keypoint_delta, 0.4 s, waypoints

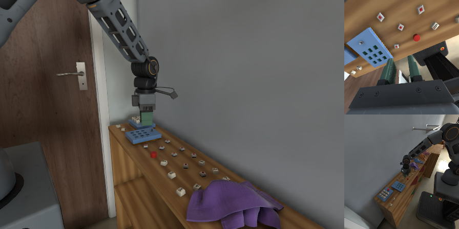R -91 199 600, 0 100 0, 27 0 -96, 30. Base. Camera 318, 1 28 96, 100 -2 0

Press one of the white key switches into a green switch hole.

R504566520510500481493500521 B500500500
